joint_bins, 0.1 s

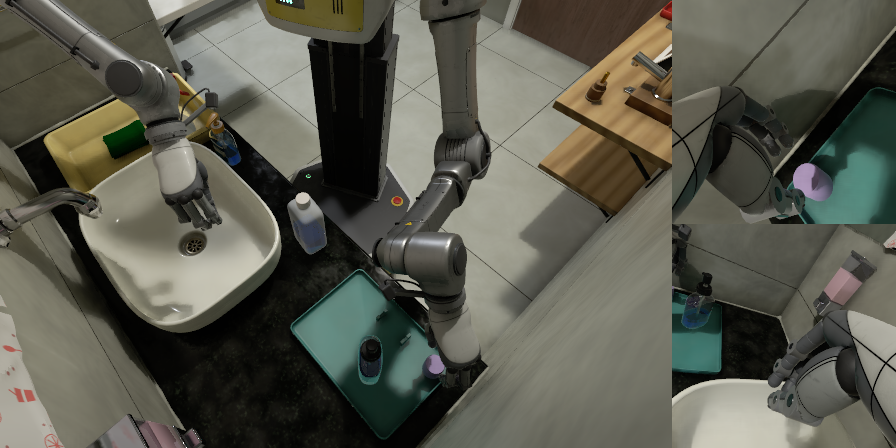R joints 99 51 -106 117 -144 36 -88, 565 -31 247, 9 18 -98, 83 53 18, 3, tips 17 41 134, 26 60 135, 7 60 135, -11 44 72. L joints 16 21 -5 96 -6 -86 51, 626 435 90, 0 0 -100, -73 -68 0, 46, tips 14 -20 134, 26 -82 135, 7 -82 135, -11 -43 71. Torso joints 769. Base. Camera 844 350 856, -47 -22 -85, -36 93 -4

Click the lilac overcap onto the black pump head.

128 128 128 128 128 128 128 8 128 128 128 128 128 128 128 128 128 128 128 128 127 129 126 124 128 133 131 112 128 128 128 128 128 128 128 128 128 128 128 128 128 128 128 128
